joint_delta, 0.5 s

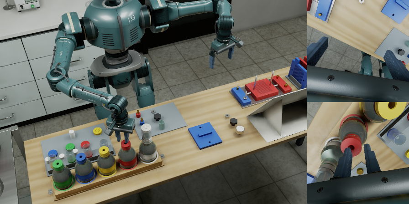R joints 83 23 -87 68 84 -88 79, 568 -135 991, 0 0 -100, -56 -83 1, 24. L joints 105 84 -91 110 -84 102 -136, 373 420 1118, 1 0 -100, 29 -96 1, 110. Torso joints 470. Base. Camera 1575 -303 2169, -69 22 -69, 33 94 -3

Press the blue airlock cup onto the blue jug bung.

R461690480767476535581529 L499501499501499498500500 T502 B500500500
